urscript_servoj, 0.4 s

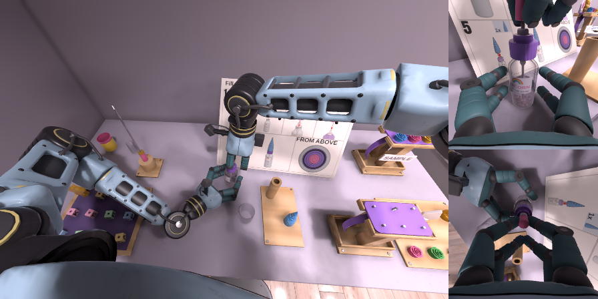R joints 110 2 -110 89 -68 72 -104, 409 66 135, -1 0 -100, 100 7 -1, 6, tips 18 -10 129, 19 12 130, -19 6 130, -19 -4 130. L joints 64 50 -130 127 -57 -72 -151, 407 86 45, 89 -44 -15, -44 -90 0, 48, tips 18 32 131, 19 -32 131, -19 -33 131, -19 32 131. Torso joints 625. Base. Head 17 52. Camera 125 23 558, 59 18 -79, 29 -96 0
servoj([1.9183, 0.0333, -1.9162, 1.5508, -1.1950, 1.2653, -1.8094]) # right
rq_move(240) # right
set_thumb([0.018, -0.010, 0.129]) # right
set_index([0.019, 0.012, 0.130]) # right
set_middle([-0.019, 0.006, 0.130]) # right
set_ring([-0.019, -0.004, 0.130]) # right
servoj([1.1236, 0.8687, -2.2722, 2.2083, -0.9975, -1.2502, -2.6366]) # left
rq_move(147) # left
set_thumb([0.018, 0.032, 0.131]) # left
set_index([0.019, -0.032, 0.131]) # left
set_middle([-0.019, -0.033, 0.131]) # left
set_ring([-0.019, 0.032, 0.131]) # left
set_torso([0.625])
set_base([0.000, 0.000, 0.0000])
set_head([0.2953, 0.9051])

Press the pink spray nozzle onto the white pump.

servoj([1.9171, 0.0329, -1.9177, 1.5493, -1.1957, 1.2654, -1.8107]) # right
rq_move(255) # right
set_thumb([0.019, 0.017, 0.112]) # right
set_index([0.019, -0.029, 0.097]) # right
set_middle([-0.019, -0.034, 0.095]) # right
set_ring([-0.019, 0.036, 0.094]) # right
servoj([1.1265, 0.8786, -2.2647, 2.2346, -1.0044, -1.2734, -2.6492]) # left
rq_move(138) # left
set_thumb([0.018, 0.034, 0.131]) # left
set_index([0.019, -0.034, 0.131]) # left
set_middle([-0.019, -0.035, 0.131]) # left
set_ring([-0.019, 0.034, 0.131]) # left
set_base([0.000, 0.000, -0.0001])
